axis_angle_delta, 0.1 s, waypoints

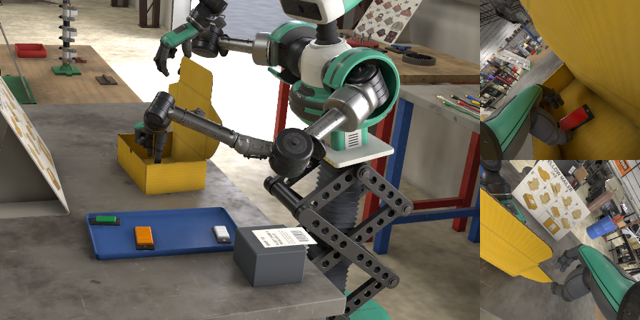R 476 -142 248, 0 -14 -99, 100 8 -1, 28, tips 15 26 124, 23 68 125, 6 69 125, -10 40 66, -21 40 59. L 564 34 56, -2 -16 -99, 9 98 -16, 54, tips 14 -9 125, 23 -78 126, 6 -78 126, -10 -41 65, -22 -40 59. Base. Camera 1020 1711 688, -36 -87 -34, -93 35 9

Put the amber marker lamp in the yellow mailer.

right position: 0.0 0.0 -0.1; gripper: 2.9; thumb: 0.0 0.0 0.0; index: 0.0 0.0 0.0; middle: 0.0 0.0 0.0; ring: 0.0 0.0 -0.1; little: -0.1 0.0 -0.1
left position: 0.4 0.9 4.0; rotation: -0.89 0.45 -0.09 0.1; gripper: 5.2; thumb: 0.0 -0.4 -0.1; index: 0.0 -0.2 0.0; middle: 0.0 -0.2 0.0; ring: 0.0 0.0 0.0; little: 0.1 0.0 -0.2
base: 0.0 0.0 0.0
